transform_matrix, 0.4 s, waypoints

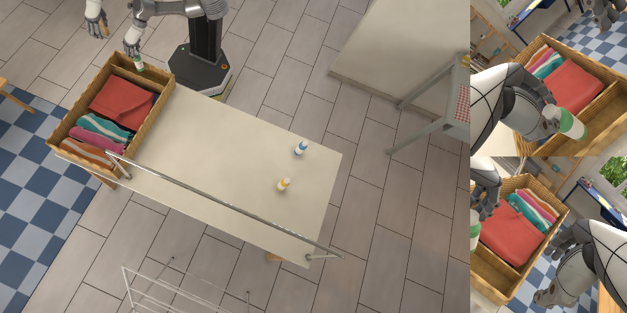R 615 -207 1083, 0 0 -100, 99 14 0, 61, tips 12 12 134, 25 90 135, 7 90 135, -11 90 131. L 626 -36 1039, 0 0 -100, -99 17 0, 20, tips 16 -35 133, 25 -71 135, 7 -71 135, -11 -66 131. Base. Camera 1368 706 2218, -35 -5 -93, -40 91 10
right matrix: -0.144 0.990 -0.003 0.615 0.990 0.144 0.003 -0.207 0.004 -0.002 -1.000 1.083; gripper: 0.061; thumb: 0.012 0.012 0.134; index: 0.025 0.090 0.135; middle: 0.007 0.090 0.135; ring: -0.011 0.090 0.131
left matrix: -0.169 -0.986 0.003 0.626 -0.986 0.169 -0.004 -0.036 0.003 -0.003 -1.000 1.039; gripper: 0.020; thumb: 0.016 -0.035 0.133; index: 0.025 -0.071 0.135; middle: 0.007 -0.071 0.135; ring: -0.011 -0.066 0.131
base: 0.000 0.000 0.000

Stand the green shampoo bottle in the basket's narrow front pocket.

right gripper: 0.062; thumb: 0.012 0.013 0.134; index: 0.025 0.089 0.135
left matrix: -0.169 -0.986 0.002 0.626 -0.986 0.169 -0.004 -0.035 0.003 -0.003 -1.000 1.000; gripper: 0.005; thumb: 0.016 -0.053 0.127; index: 0.023 -0.059 0.132; middle: 0.006 -0.065 0.133; ring: -0.011 -0.065 0.131
